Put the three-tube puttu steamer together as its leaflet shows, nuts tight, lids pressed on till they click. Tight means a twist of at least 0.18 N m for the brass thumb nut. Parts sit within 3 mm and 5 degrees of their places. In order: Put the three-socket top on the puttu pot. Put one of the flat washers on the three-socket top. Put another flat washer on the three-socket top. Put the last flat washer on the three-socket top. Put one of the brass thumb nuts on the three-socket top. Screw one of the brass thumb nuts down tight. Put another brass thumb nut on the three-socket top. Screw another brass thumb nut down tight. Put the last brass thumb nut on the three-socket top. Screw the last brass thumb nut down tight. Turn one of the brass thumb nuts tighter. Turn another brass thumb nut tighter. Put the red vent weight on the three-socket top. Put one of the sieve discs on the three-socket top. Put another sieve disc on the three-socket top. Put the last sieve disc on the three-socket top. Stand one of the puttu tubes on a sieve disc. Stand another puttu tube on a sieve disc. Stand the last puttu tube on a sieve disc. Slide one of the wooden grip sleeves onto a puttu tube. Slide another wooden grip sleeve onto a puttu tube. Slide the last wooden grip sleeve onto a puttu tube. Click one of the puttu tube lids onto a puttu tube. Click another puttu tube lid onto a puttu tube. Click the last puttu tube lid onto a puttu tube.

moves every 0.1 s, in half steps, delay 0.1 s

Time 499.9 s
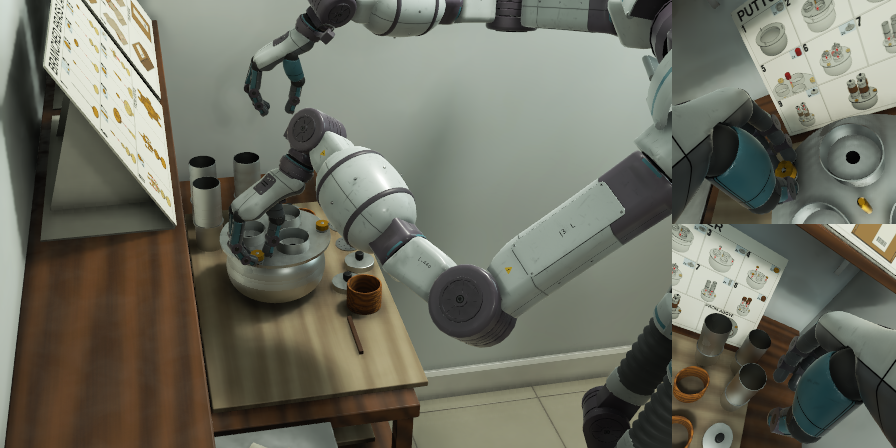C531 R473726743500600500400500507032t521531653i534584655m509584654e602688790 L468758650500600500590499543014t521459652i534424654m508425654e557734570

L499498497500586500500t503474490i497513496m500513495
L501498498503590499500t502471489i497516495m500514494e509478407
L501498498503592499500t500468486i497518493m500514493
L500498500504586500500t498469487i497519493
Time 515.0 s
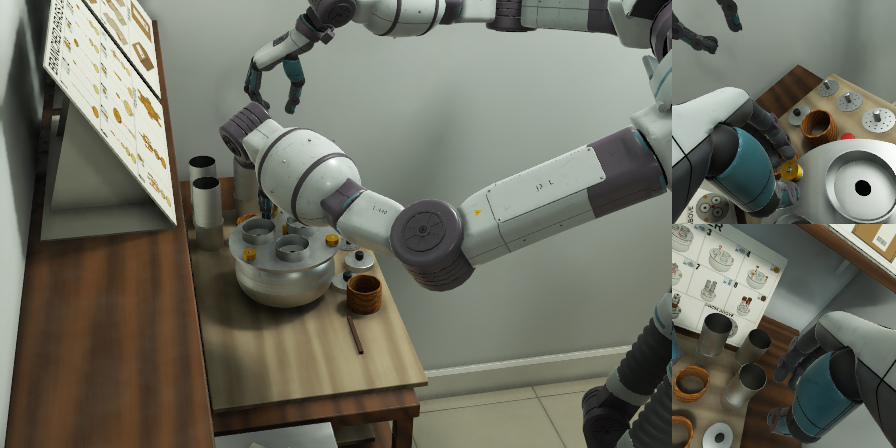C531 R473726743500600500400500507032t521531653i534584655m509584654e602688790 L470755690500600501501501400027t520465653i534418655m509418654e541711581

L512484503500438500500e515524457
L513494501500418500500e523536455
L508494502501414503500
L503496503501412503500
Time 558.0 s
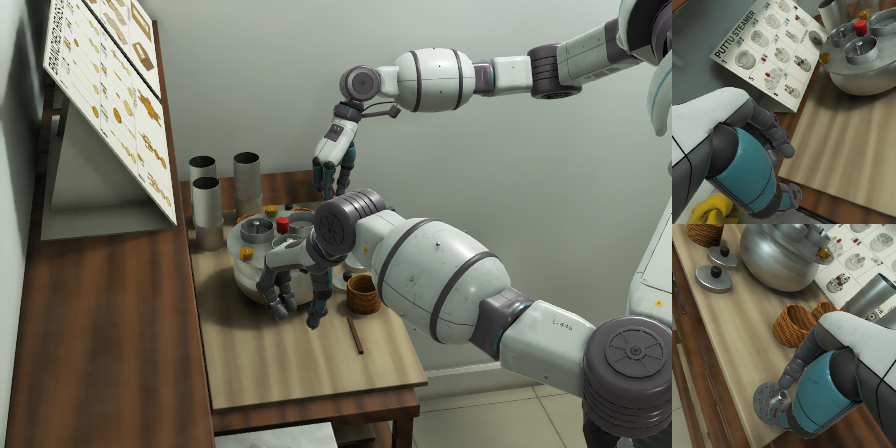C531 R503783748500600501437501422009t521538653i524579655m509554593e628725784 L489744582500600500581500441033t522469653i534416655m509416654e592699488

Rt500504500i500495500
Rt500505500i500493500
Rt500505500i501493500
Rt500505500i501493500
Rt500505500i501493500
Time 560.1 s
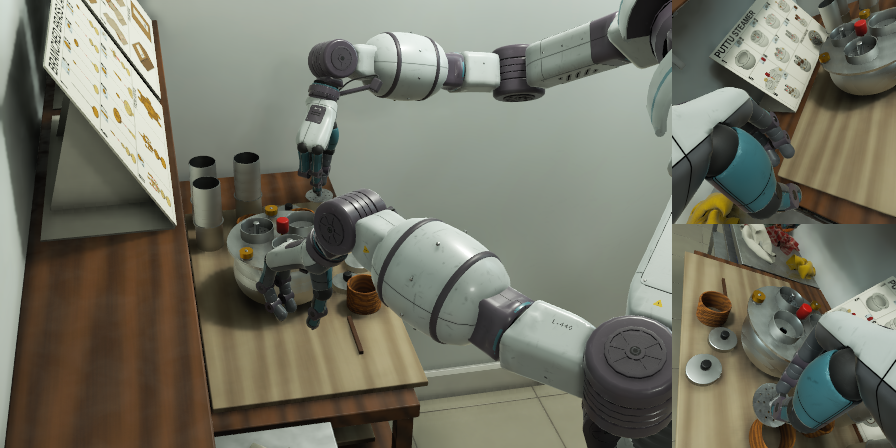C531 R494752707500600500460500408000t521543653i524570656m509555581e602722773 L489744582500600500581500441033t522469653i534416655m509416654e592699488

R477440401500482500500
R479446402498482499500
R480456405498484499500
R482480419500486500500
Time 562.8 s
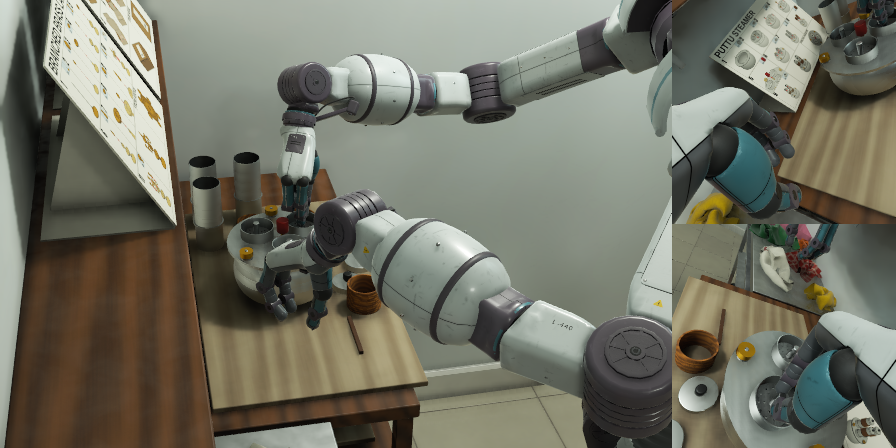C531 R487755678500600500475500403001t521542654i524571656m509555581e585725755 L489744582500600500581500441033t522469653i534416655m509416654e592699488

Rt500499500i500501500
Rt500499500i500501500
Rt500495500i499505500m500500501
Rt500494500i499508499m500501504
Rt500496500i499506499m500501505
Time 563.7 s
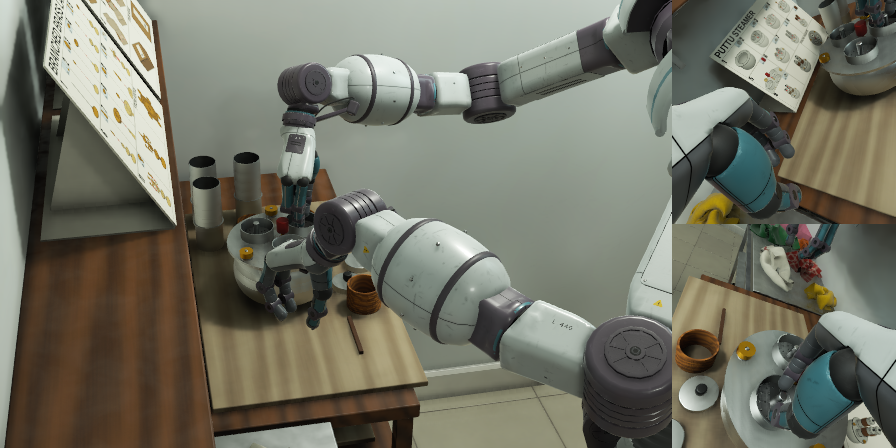C531 R487755678500600500475500403009t522537654i523578655m509554590e585725755 L489744582500600500581500441033t522469653i534416655m509416654e592699488

R500470500
R500452500
R500442500
R500454500i500499500m500500501
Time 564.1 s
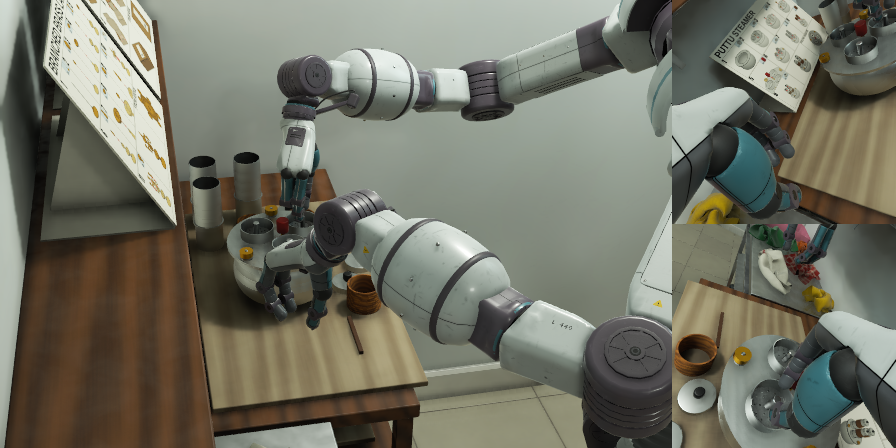C531 R487748678500600500475500403009t522537654i523579655m509554592e584722755 L489743582500600500581500441033t522469653i534416655m509416654e592699488

R500474500
hold
hold
hold
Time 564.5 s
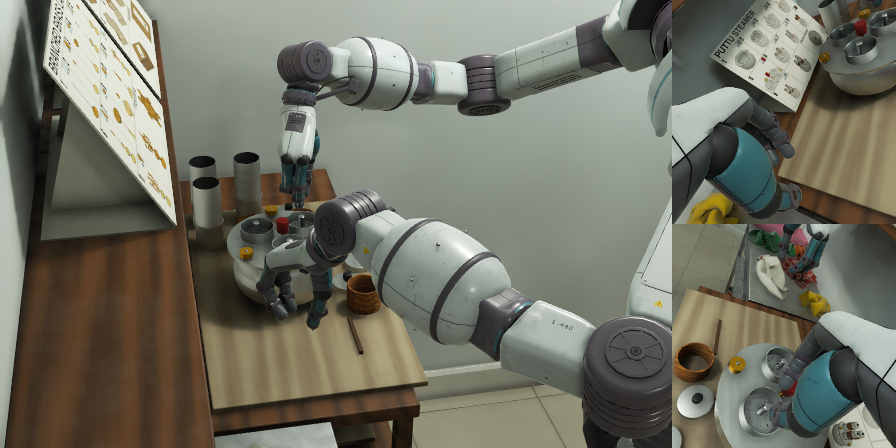C531 R487744678500600500475500403008t522537654i523578655m509554593e583721756 L489744582500600500581500441033t522469653i534416655m509416654e592700488

Ri500501500
Rt500495501i500508502m499500505
Rt499479503i499525503m498507527
Rt500464501i506537501m497535552
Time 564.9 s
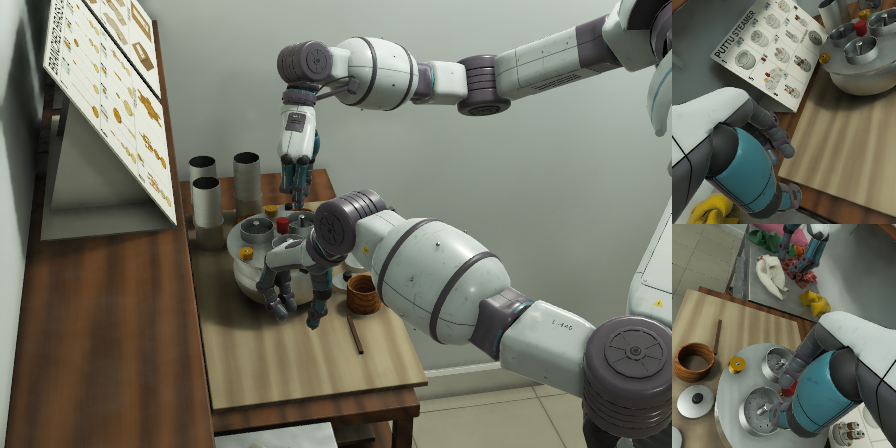C531 R487744678500600500475500403021t521530655i523589657m507554603e583721756 L489744582500600500581500441033t522469653i534416655m509416654e592699488

Rt500459498i506535498m501562551
Rt501469495i505524496m502560529
Ri506514497m502541508
Rt500493498m501520500
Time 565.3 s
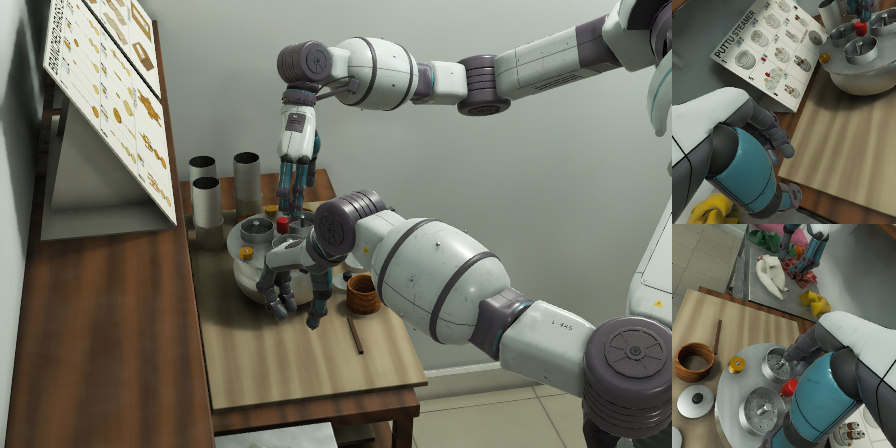C531 R487744678500600500475500403115t522488652i530625655m509622655e583721756 L489744582500600500581500441033t522469653i534416655m509416654e592699488

hold
hold
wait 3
R491484505t500508502i500498500m500497500
R482472510500504500500t500512502i500494500m500493500
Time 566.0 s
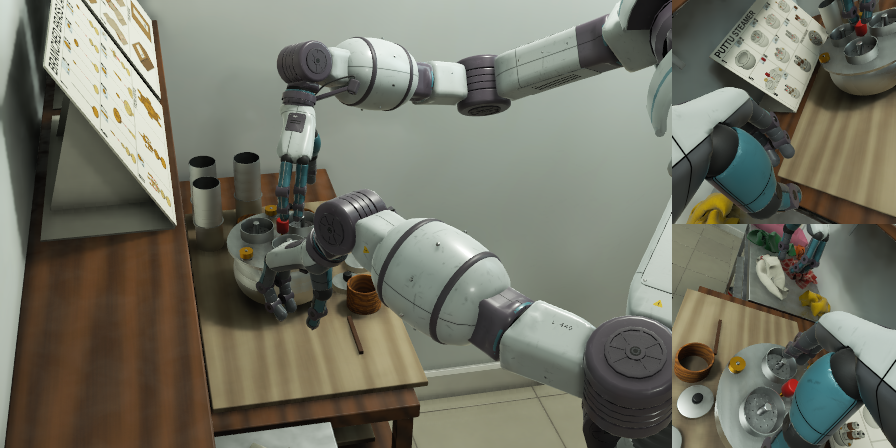C531 R487744678500600500475500403119t521486652i534628654m509630654e582721756 L489744582500600500581500441033t522469653i534416655m509416654e592700488

R464472521500510500500t500514501i500493500m500490500e482474501
R448490531500516500500t500512500i500492499m500490500
R433500542502520501500t500510499i500492499m500490500
R424506546502522501500t500510500i500491500m500490501
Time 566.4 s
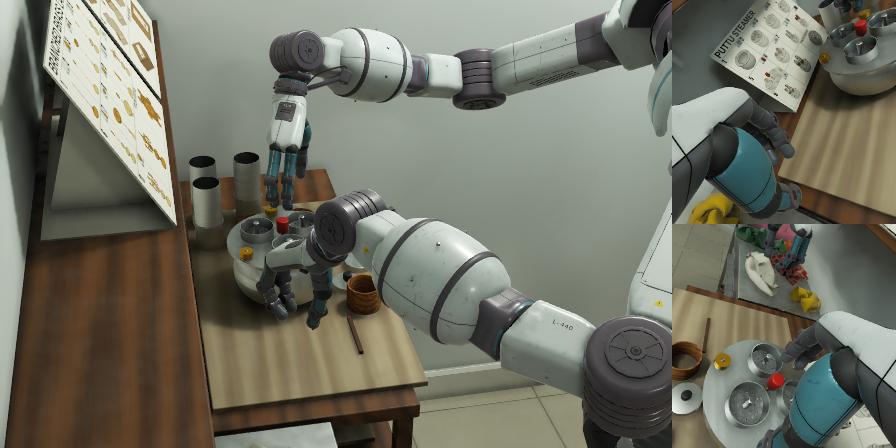C531 R479739683500600500468500405094t522503653i533616655m509619654e579717755 L489743582500600500581500441033t522469653i534416655m509416654e592699488

R418506550502524501500i500490500m500489500
R417506552500526500500t500507500i500490500m500489500
R416506554501526503500t500504500i500496500m500495500
R416508554501526503500t500503500i500496500m500495500
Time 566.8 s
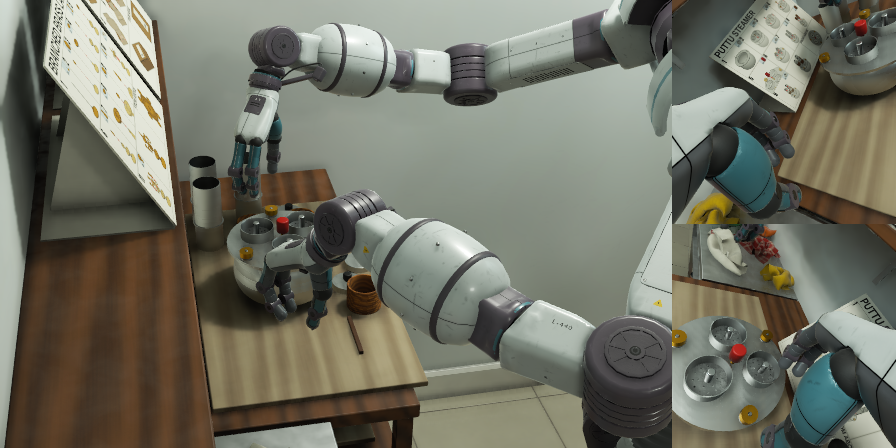C531 R463741693501600500453500412072t522513653i533604655m509605654e573712751 L489744582500600500581500441033t522469653i534416655m509416654e592699488

R417506552501526503500t500501500i500499500m500499500
R419508547501524503500t500505500i500497500m500497500
R427508544503522503500t500499500i501500500m501500500
R439512536503520503500t500503500i500498500m500498500
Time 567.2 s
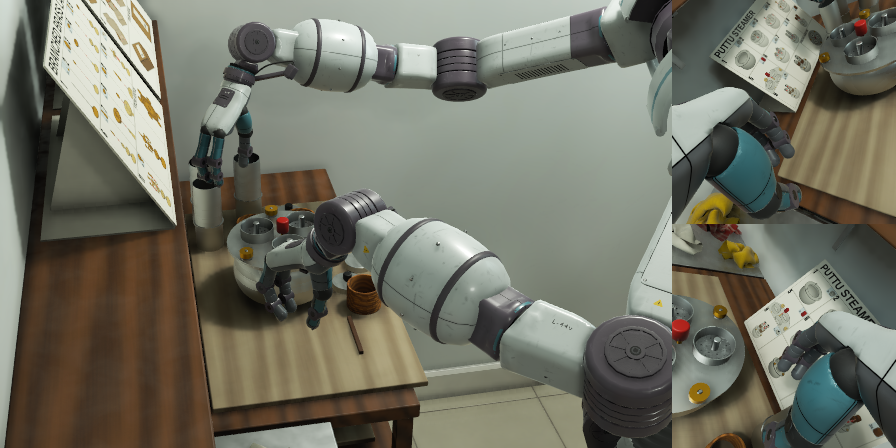C531 R446742703501600499439500421065t522516653i533602655m509602654e566706745 L489744582500600500581500441033t522469653i534416655m509416654e592699488

R454516529504516502500t500498500i500499500m500499500
R467522520501510503500t500499500
R482522511
R493520506501502503500
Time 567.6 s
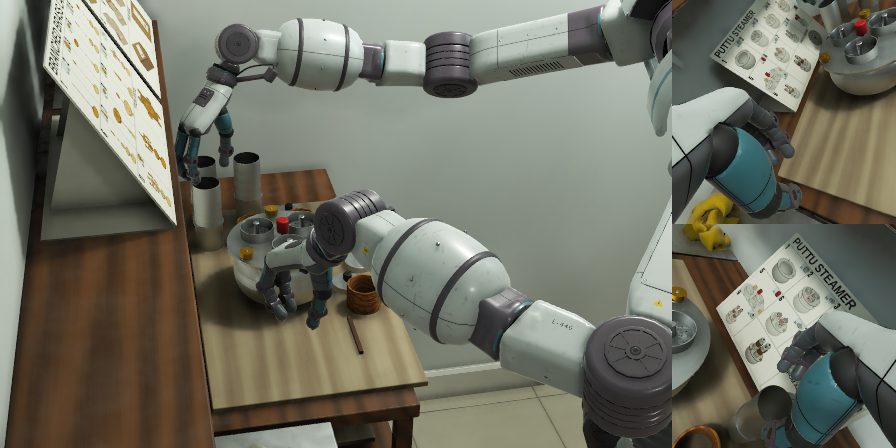C531 R438746709501600500431500427066t521515653i533601655m509601654e563704741 L489744582500600500581500441033t522469653i534416655m509416654e592699488

R500512500
R500504500
hold
hold
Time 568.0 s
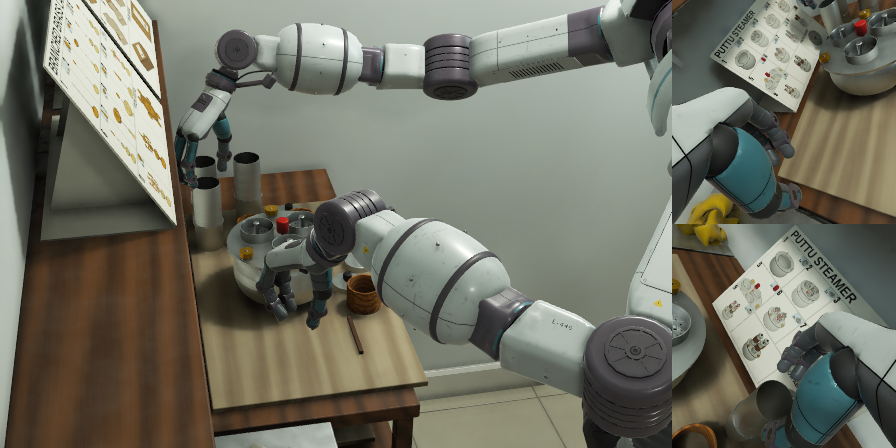C531 R437748709500600500431500428066t521515653i533601655m509601654e563705741 L489744582500600500581500441033t522469653i534416655m509416654e592699488

hold
R501516498
R501532498
R501548498
R500548500e502510495
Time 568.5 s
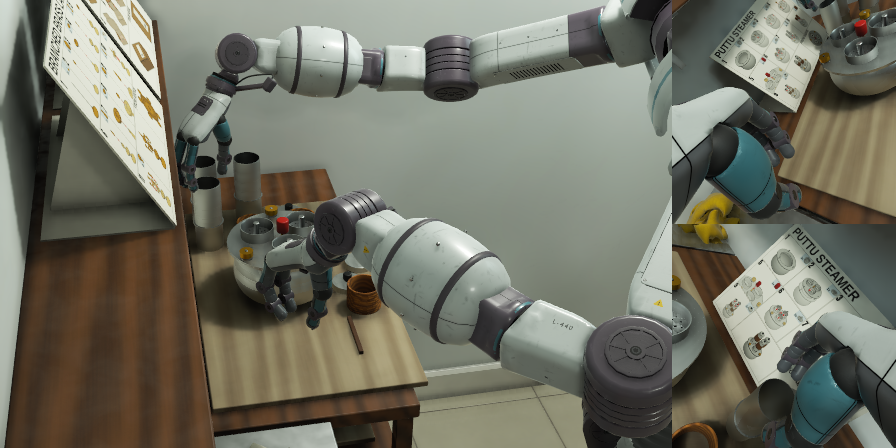C531 R437752709500600500431500428066t521515653i533601655m509601654e564707740 L489744582500600500581500441033t522469653i534416655m509416654e592699488

R500544500e502508496
R499534502500502500500
R502520501
R500506500
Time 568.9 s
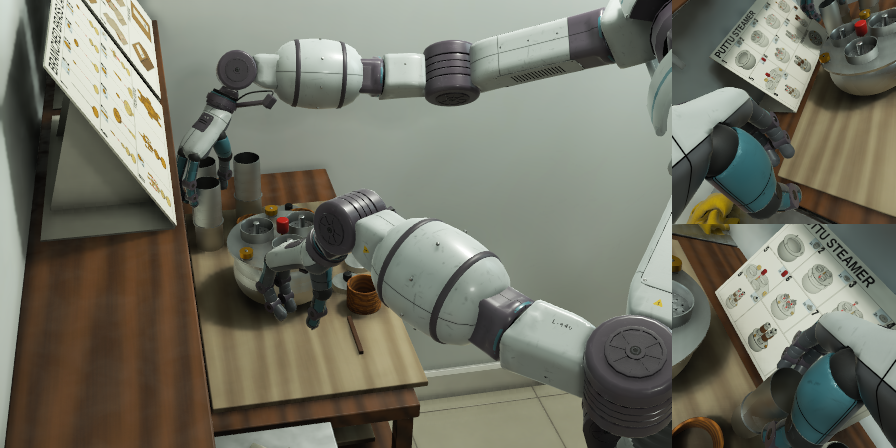C531 R437760709500600500431500428066t521515653i533601655m509601654e564708739 L489744582500600500581500441033t522469653i534416655m509416654e592699488

hold
hold
hold
hold
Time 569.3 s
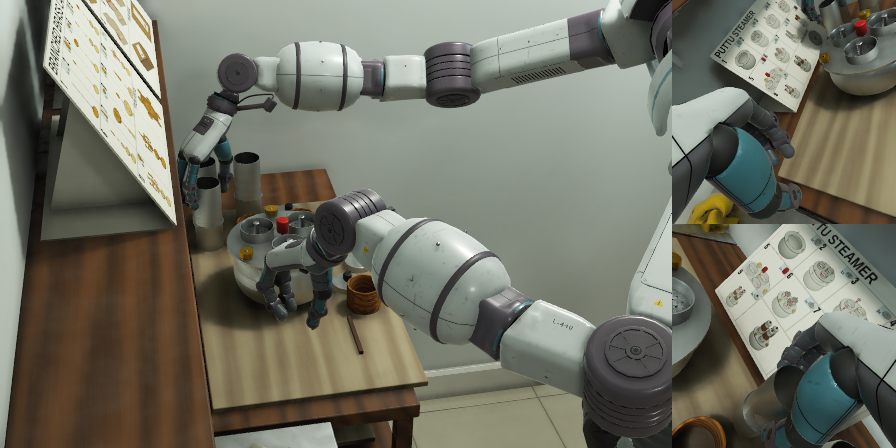C531 R437760709500600500430500428066t521515653i533601655m509601654e564708739 L489744582500600500581500441033t522469653i534416655m509416654e592699488

Rt500502500i500498500m500498500
Rt500505500i500495500m500495500
Rm500495500
Rt500504500i500495500m500495500
Rt500504500i500495500m500495500
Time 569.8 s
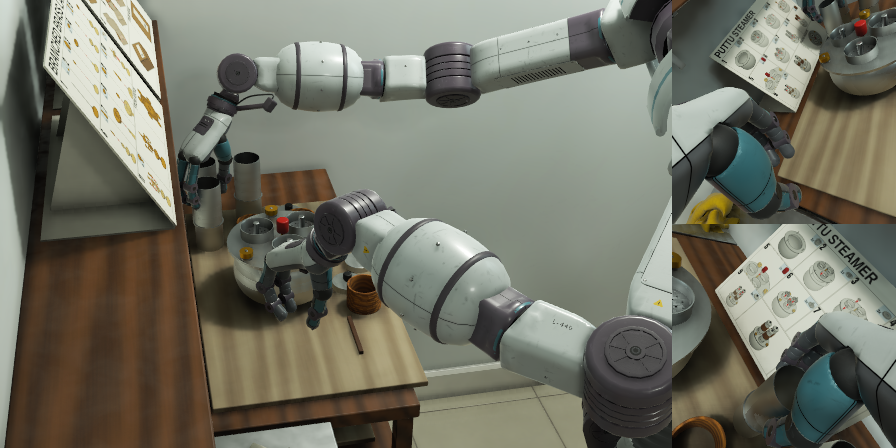C531 R437760709500600500430500428056t522520653i533596655m509596655e564708739 L489744582500600500581500441033t522469653i534416655m509416654e592699488

Ri500495500m500495500
Rt500499500i500499500m500495500
Rt500507499i500497499m500497499
Rt501516498i499493499m500495498
Rt501523496i499490498m500492497
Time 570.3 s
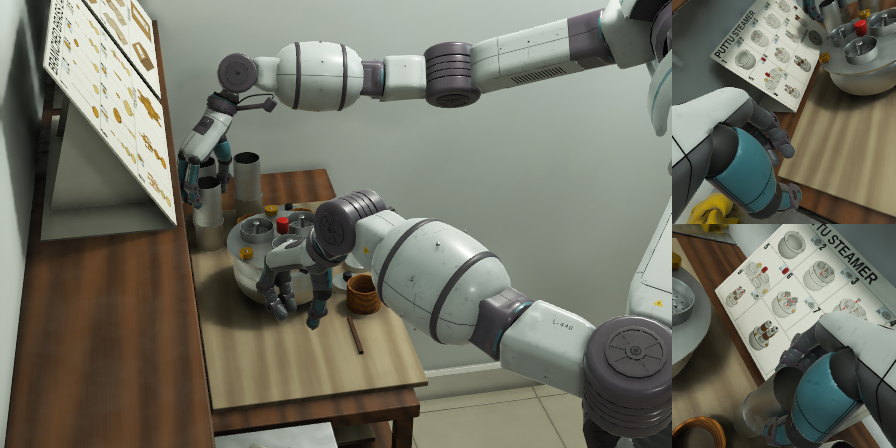C531 R437760709500600500430500428051t522521653i534592654m509592655e564708739 L489744582500600500581500441033t522469653i534416655m509416654e592699488

R500498500
R500484500t501522496i499488498m500489497
R501466498t502521496
R503444497
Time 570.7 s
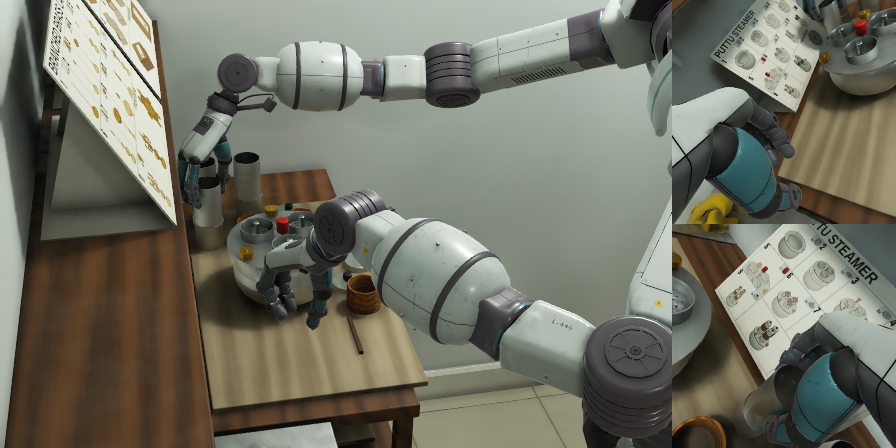C531 R437759709500600500430500428049t521522653i534592654m509592654e564708740 L489744582500600500581500441033t522469653i534416655m509416654e592699488

R509432491
R516418479
R524410467
R536410455
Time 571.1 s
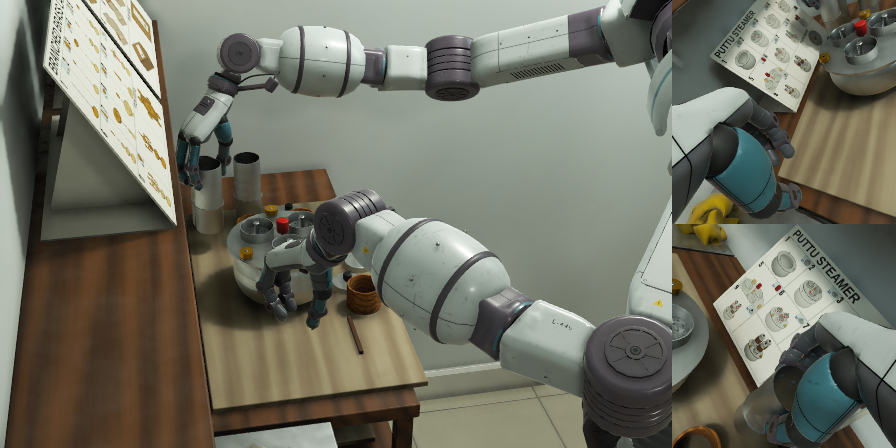C531 R439744706500600500430500428049t521522653i534592654m509592654e565705744 L489744582500600500581500441033t522469653i534416655m509416654e592699488

R545418444
R553428432
R557434429e508498517
R559440424499498497500
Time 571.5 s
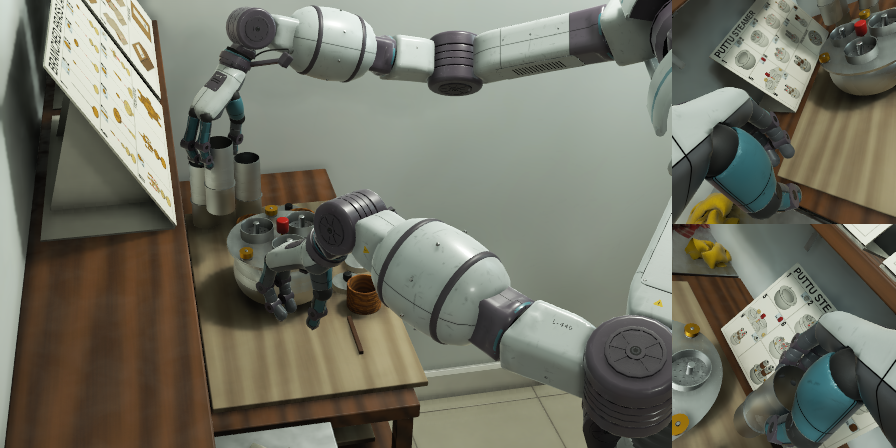C531 R449728694499600501430500428049t521522653i534592654m509592654e567705748 L489744582500600500581500441033t522469653i534416655m509416654e592699488

R560444422
R559456424
R554472430
R543502445
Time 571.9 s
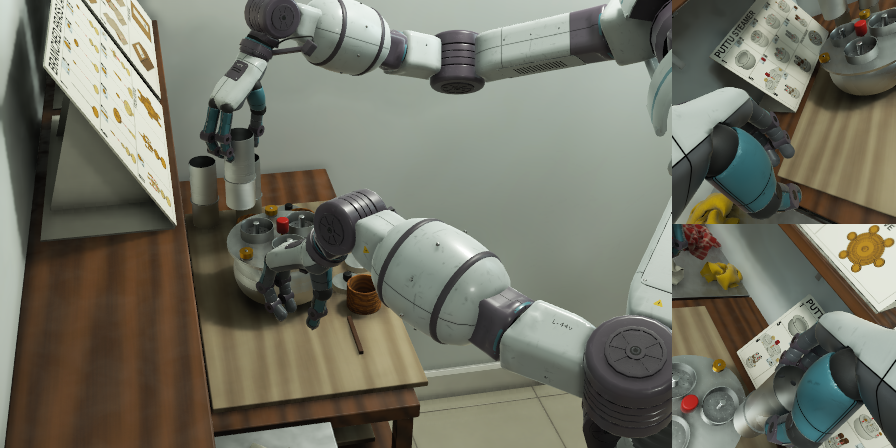C531 R460718679500600500431500428049t521522653i534592654m509592654e568706749 L489744582500600500581500441033t522469653i534416655m509416654e592699488

R528524462
R515532481
R505524494
R501514498
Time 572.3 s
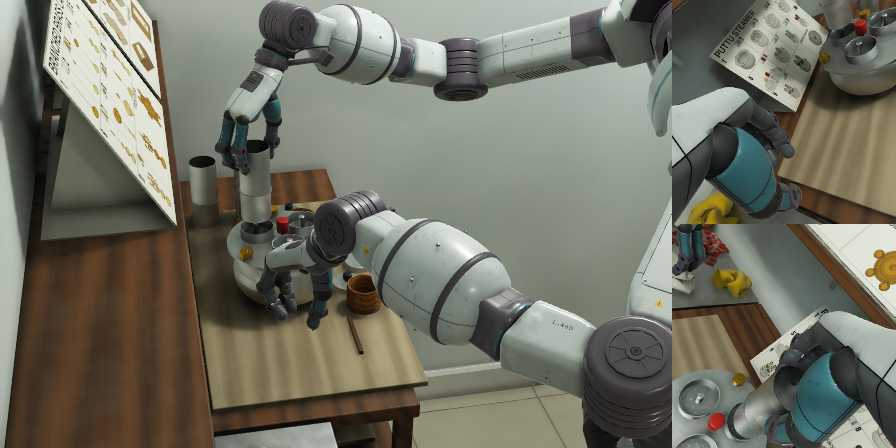C531 R466722672500600500431500428049t521522653i534592654m509592654e570710748 L489744582500600500581500441033t522469653i534416655m509416654e592699488

hold
hold
hold
hold
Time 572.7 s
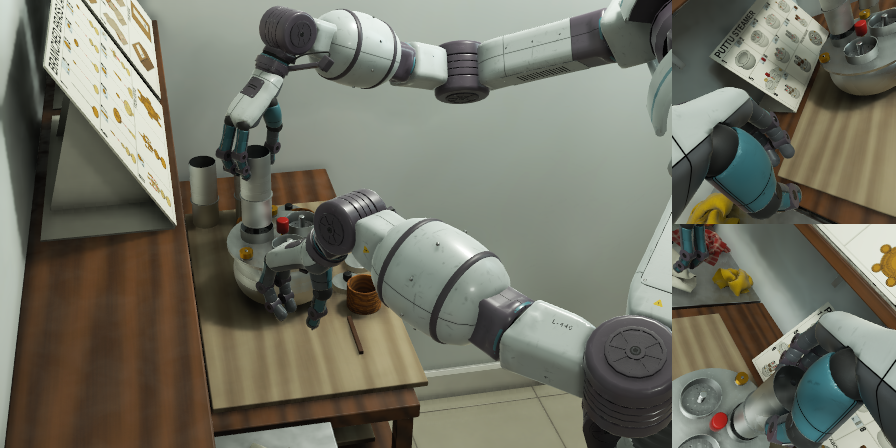C531 R466723672500600500431500428049t521522653i534592654m509592654e570710748 L489744582500600500581500441033t522469653i534416655m509416654e592699488

R499508502
R497516501
R498520499
R500516500
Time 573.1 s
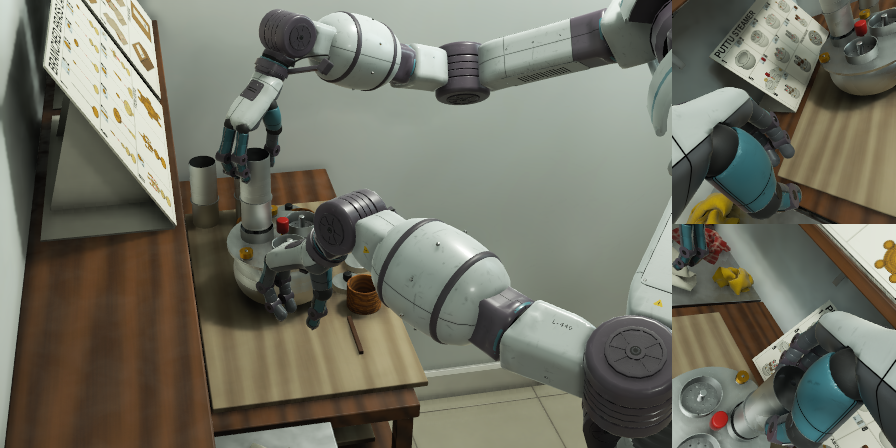C531 R465726672500600500431500428049t521522653i534592654m509592654e570711748 L489744582500600500581500441033t522469653i534416655m509416654e592699488

R500518500t503522496
R500522500
R500522500
R500518500
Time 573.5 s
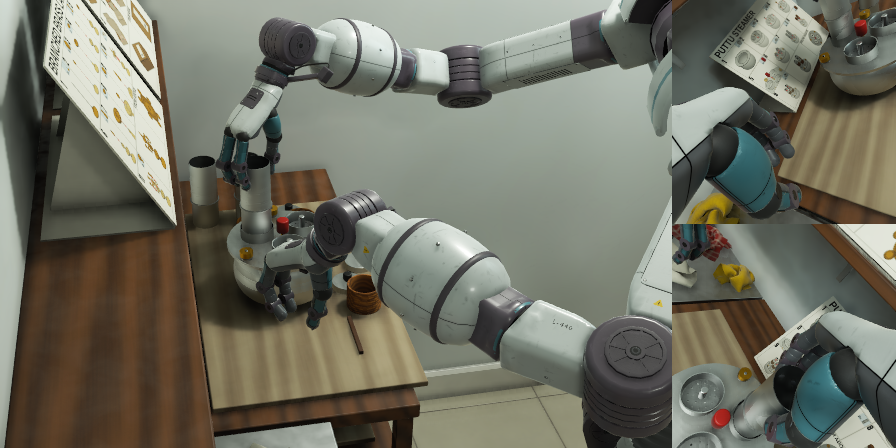C531 R465730672500600500431500428049t522522653i534592654m509592654e571713748 L489744582500600500581500441033t522469653i534416655m509416654e592699488

R500510500
hold
hold
R500504500t502517498i499492499m499492499
Rt500506500i500497500m500497500
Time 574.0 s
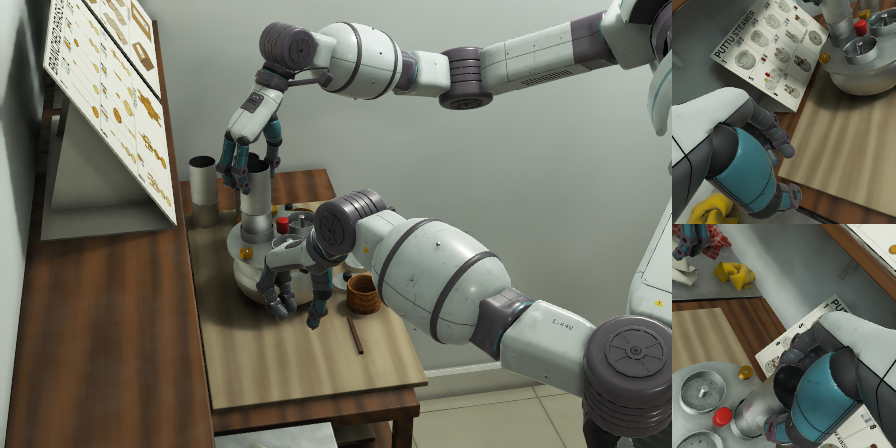C531 R465731672500600500431500428050t522522653i534592655m509592654e572714748 L489744582500600500581500441033t522469653i534416655m509416654e592699488

Rt500499500i500501500m501500500
Rm500501500
Ri500501500
Rt500500499i500501500m500501500
Rt500498500i500503500m500503500
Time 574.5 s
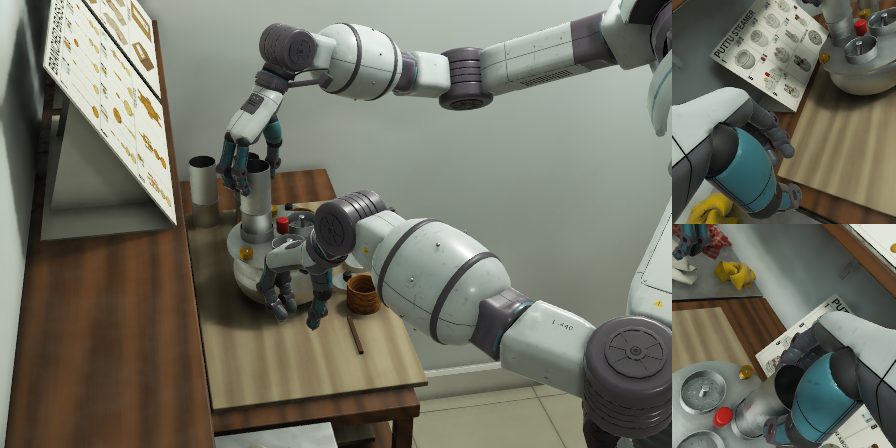C531 R465732672500600500431500428053t522520653i534594655m509593655e572714748 L489744582500600500581500441033t522469653i534416655m509416654e592699488

Rt500494500i500507500m500508499
Rt500494500m500507500
Rt500497500
hold
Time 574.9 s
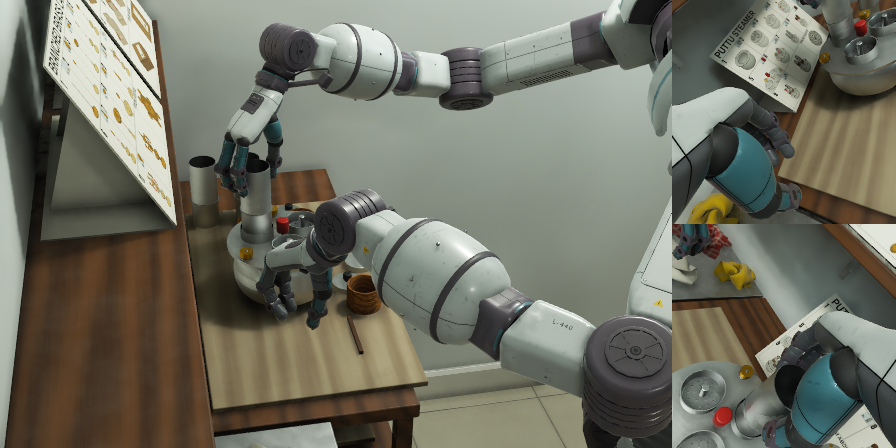C531 R465731672500600500431500428066t522514653i534600655m509601655e572714748 L489744582500600500581500441033t522469653i534416655m509416654e592699488

hold
R500496500t499500500
R500482500
R500462500
R500438500
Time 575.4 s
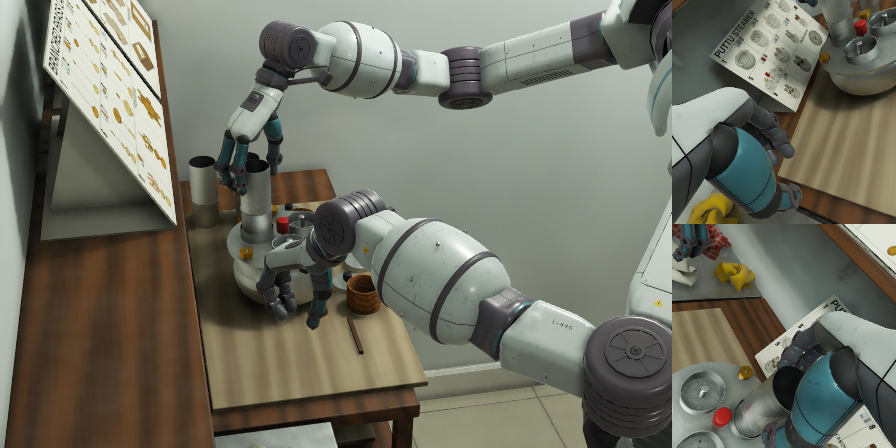C531 R465728672500600500431500428066t521514653i534601655m509601655e571713748 L489744582500600500581500441033t522469653i534416655m509416654e592699488

R498428504
R486434526500502500500
R470458552500504500500
R458500578501504498500
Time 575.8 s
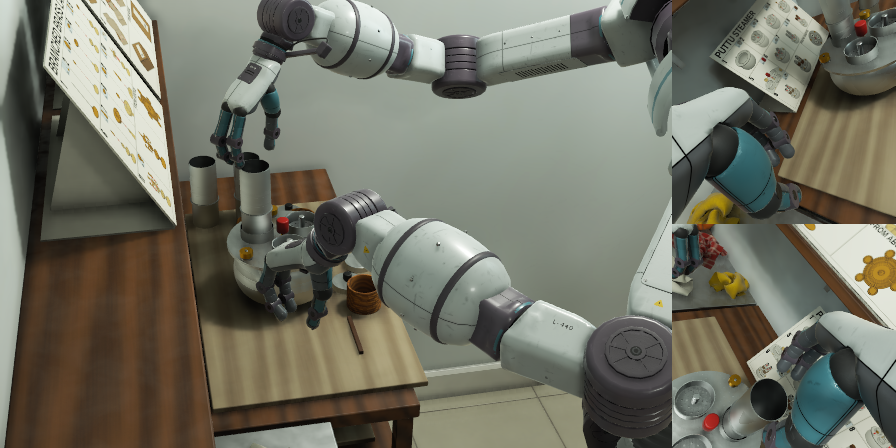C531 R463715677500600500430500429066t521514653i534601655m509601655e568706749 L489744582500600500581500441033t522469653i534416655m509416654e592699488

R450536589500504500500
R447560597500504500500e510498518
R447562597500504500500
R450558596502504501500
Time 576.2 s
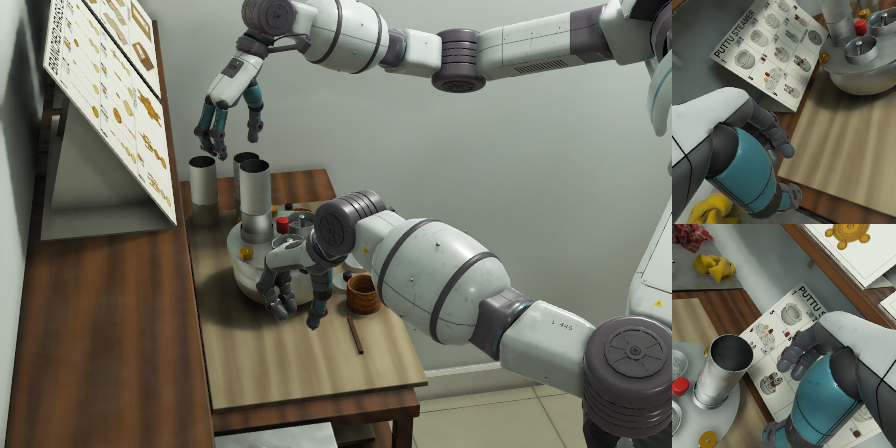C531 R453725696501600500428501430066t521514653i534601655m509601655e569705751 L489744582500600500581500441033t522469653i534416655m509416654e592699488

R449558593501504503500
R449560593501506503500
R449560593
R451556588502504501500
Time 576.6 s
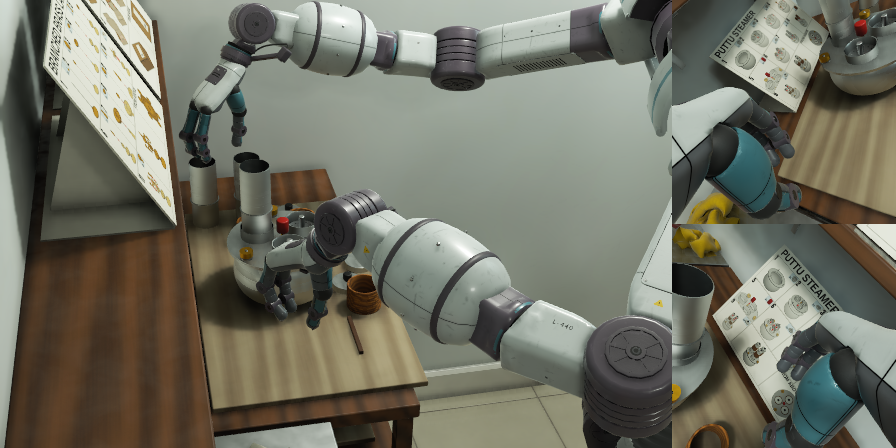C531 R443737715501600500426500432066t521514653i534601655m509601655e568704750 L489744582500600500581500441033t522469653i534416655m509416654e592699488

R454550580501504503500
R463542567
R469534554
R478522538504502502500
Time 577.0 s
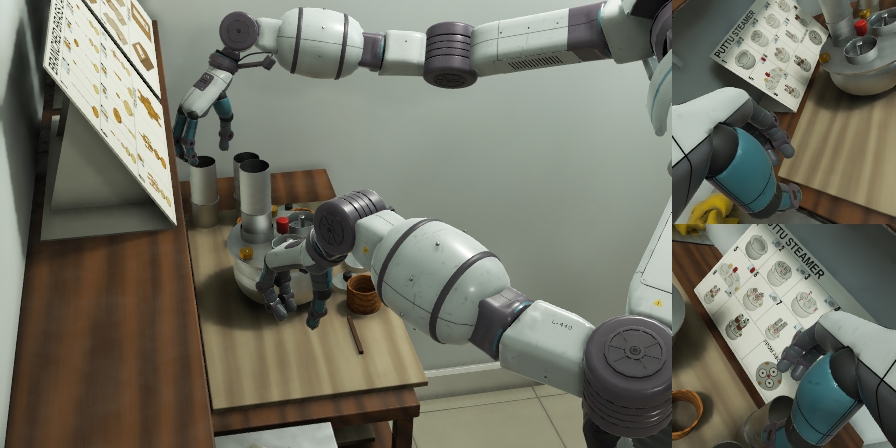C531 R435746729501600499425500434066t521514653i534601655m509601655e563699745 L489744582500600500581500441033t522469653i534416655m509416654e592699488

R487514525
R492508512
hold
hold
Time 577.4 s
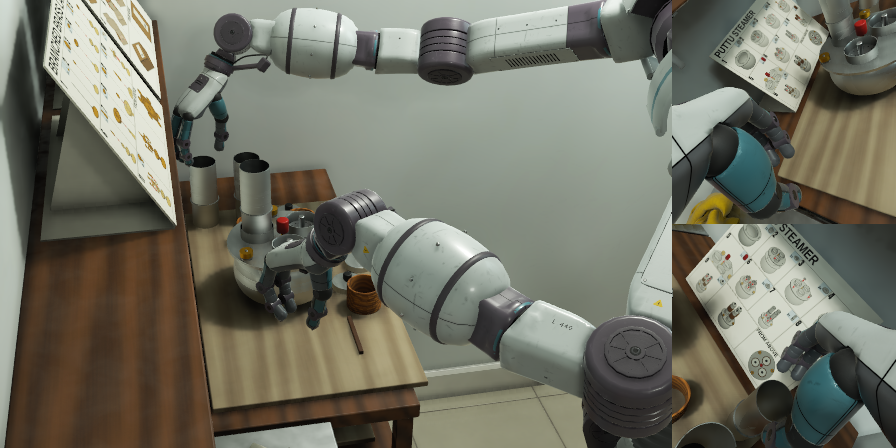C531 R433748732500600500425500434066t521514653i534601655m509601655e561697744 L489744582500600500581500441033t522469653i534416655m509416654e592699488

hold
R500516500
R501532498
R501548498
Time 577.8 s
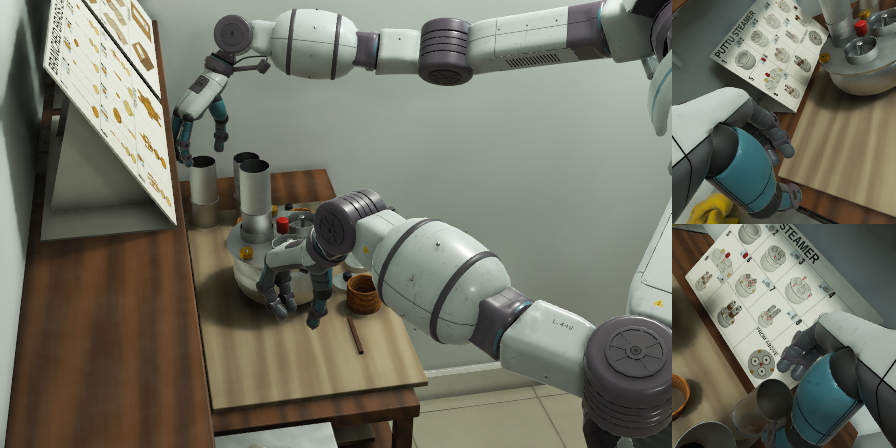C531 R433751732500600501425501434066t521514653i534601655m509601655e561698743 L489744582500600500581500441033t522469653i534416655m509416654e592699488

R499548497
R498542499
R501534498
R500520500
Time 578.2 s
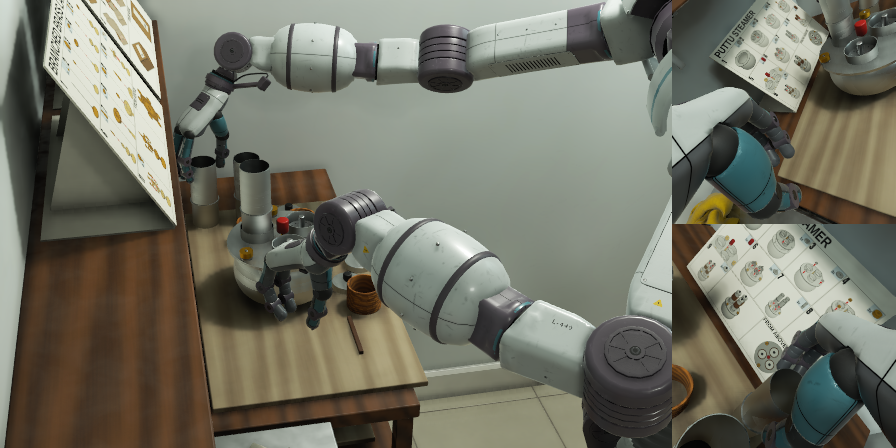C531 R433759732500600500425501434066t521514653i534601655m509601655e561701740 L489744582500600500581500441033t522469653i534416655m509416654e592699488

hold
hold
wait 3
Rt500502500i500498500m500498500
Rt500506500i500495500m500495500
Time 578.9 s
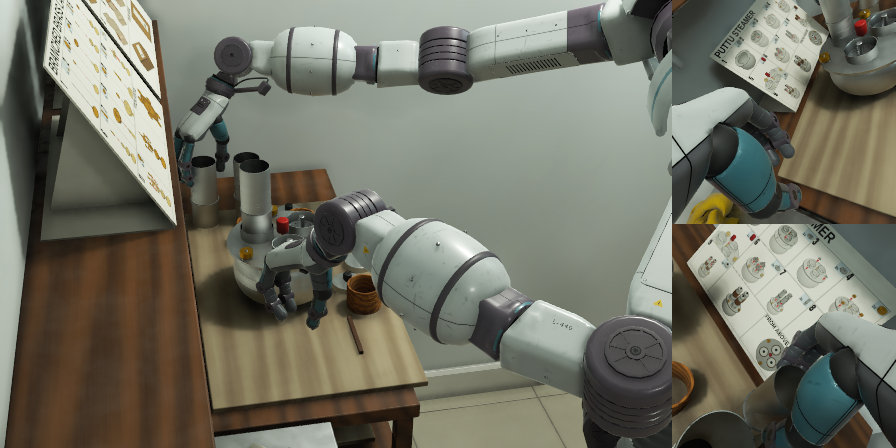C531 R433760732500600501425501434066t521515653i534600655m509601655e561701740 L489744582500600500581500441033t522469653i534416655m509416654e592699488

Rm500495500
Rt500505500i500495500m500495500
Rt500504500i500495500m500495500
Ri500495500m500495500
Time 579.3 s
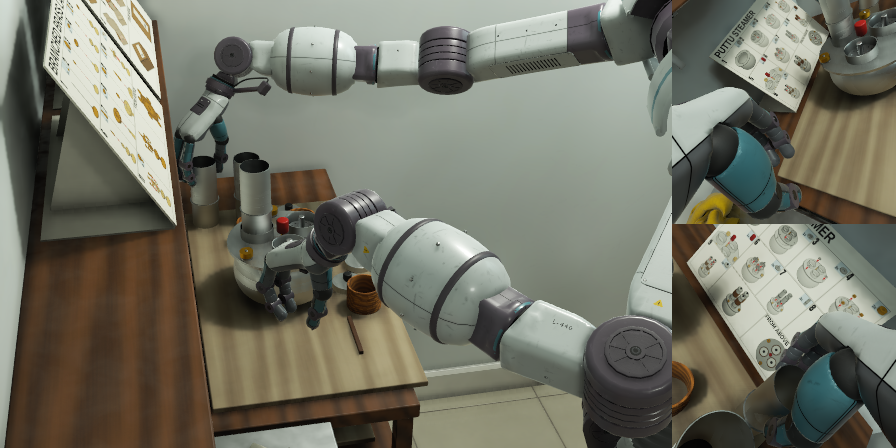C531 R433760732500600501425501434053t521521653i534594655m509594655e561701740 L489744582500600500581500441033t522469653i534416655m509416654e592699488

Rt500499500i499500500m500499500
Rt501507499i499497499m500497499
Rt501516498i499493499m500494498
Rt502522496i499490498m499491497
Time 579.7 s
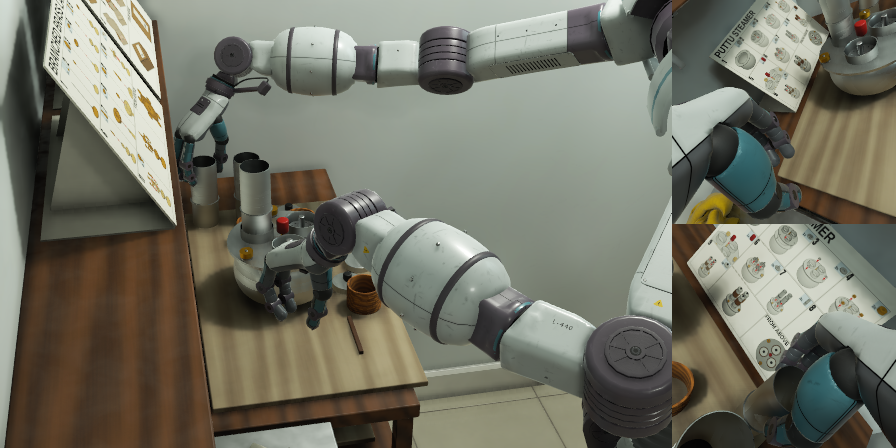C531 R433760732500600501425501434051t521522653i534593654m509593654e561701740 L489744582500600500581500441033t522469653i534416655m509416654e592699488

R500496500
R500482500t501521496i499488498m500489497
R500464500
R500442500
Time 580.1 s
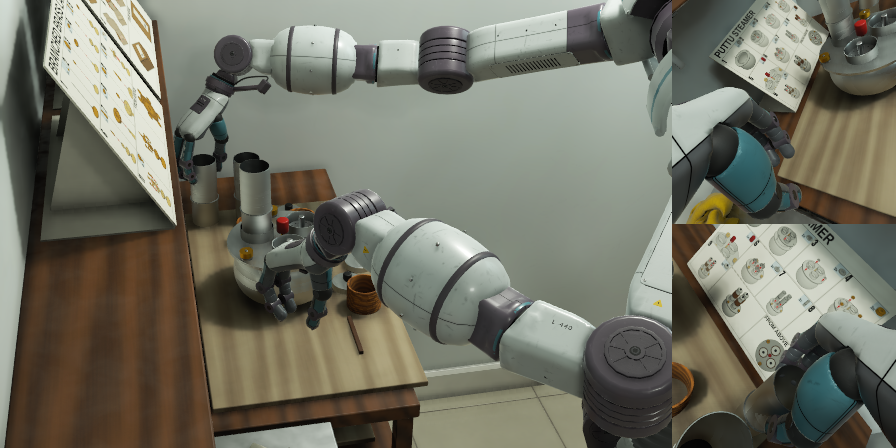C531 R433757732500600501425501434049t521523653i534592654m509592654e561700741 L488744582500600500581500441033t522469653i534416655m509416654e592699488

R502426496e505480527
R507410490e507478532
R514400480e511482534
R526400461e518494532
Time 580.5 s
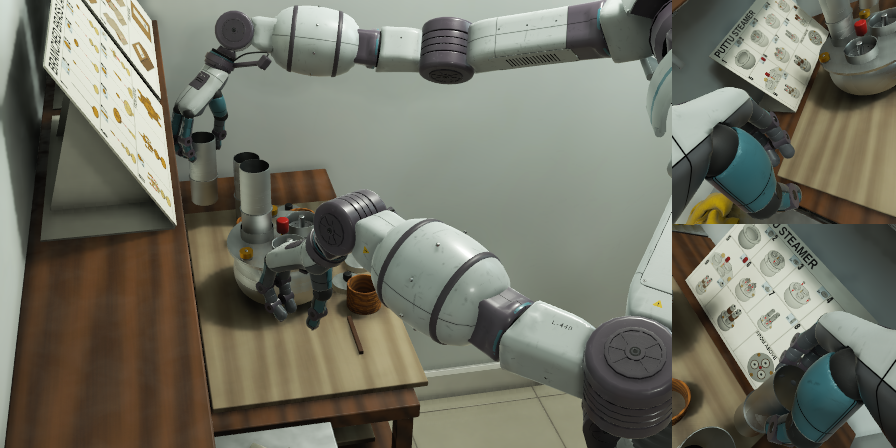C531 R434740730500600501425500434049t521523653i534592654m509592654e563697747 L489744582500600500581500441033t522469653i534416655m509416654e592699488

R538410445498500499500e521502531
R544420432
R546420429
R546420429
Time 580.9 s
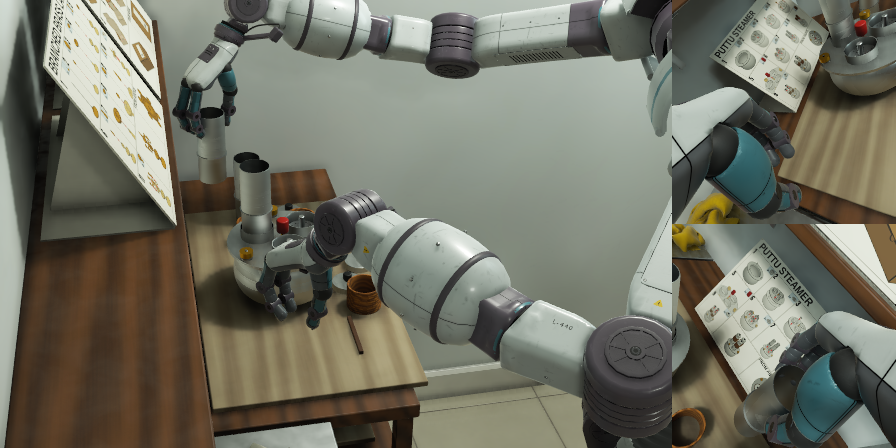C531 R442723718499600501424500435049t521523653i534592654m509592654e567698753 L489744582500600500581500441033t522469653i534416655m509416654e592699488

R546420429
R546418429
R546418429
R546418429
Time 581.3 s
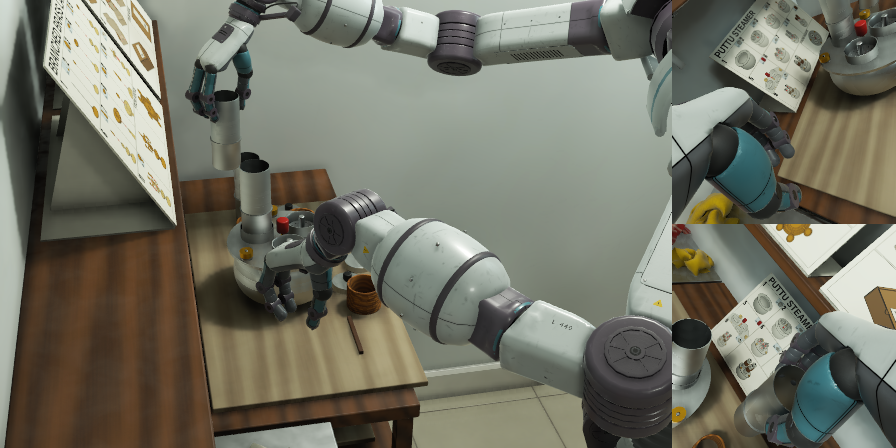C531 R451707704499600501424500435049t521523653i534592654m509592654e567696755 L489744582500600500581500441033t522469653i534416655m509416654e592699488

R546418429
R546420429
R546420429e483470490
R544418428e479466488
